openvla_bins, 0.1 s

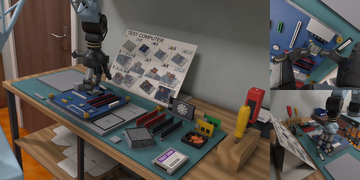R -182 -12 1163, -7 92 38, 25 -36 90, 27, tips 0 -27 157, 30 124 158, 0 24 160, -30 122 160. Base. Camera 514, 8 -92 -39

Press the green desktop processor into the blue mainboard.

128 129 129 126 149 137 47 128 128 128 128 128 128 128 128 128 128 128 128 128 128 128
